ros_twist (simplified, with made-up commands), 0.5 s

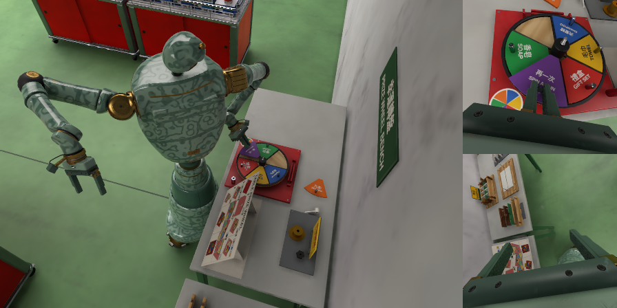R 321 -421 505, 54 2 -84, -57 -73 -37, 110. L 40 329 88, 53 39 -75, 59 -81 0, 11. Base. Camera 1011 -176 1501, -54 23 -81, 36 93 2

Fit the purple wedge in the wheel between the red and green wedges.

right_twist: {linear: {x: 0.000, y: 0.000, z: 0.000}, angular: {x: 0.00, y: 0.00, z: 0.00}}
right_gripper: {position: 0.110}
left_twist: {linear: {x: 0.013, y: 0.001, z: -0.003}, angular: {x: 0.00, y: 0.00, z: -0.02}}
left_gripper: {position: 0.000}
cmd_vel: {linear: {x: 0.000, y: 0.000}, angular: {z: 0.000}}
